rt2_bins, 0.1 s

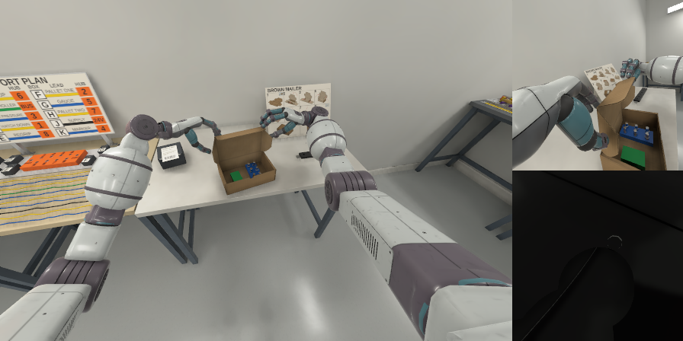R 835 -145 1068, -7 86 -50, -17 48 86, 61, tips 21 17 153, 30 99 155, 6 99 155. L 794 104 1052, 5 -57 -82, -77 50 -39, 62, tips 22 -16 153, 30 -99 154, 6 -100 154. Base. Head -7 45. Camera 177 -8 1481, 70 -9 -71, -12 -99 0

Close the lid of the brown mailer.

0 124 134 127 120 124 132 122 128 128 128 128 128 128 128 128 128 127 121 128 130 124 122 121 128 128 128 128 128 128 128 128 128 128 128 128 128 128
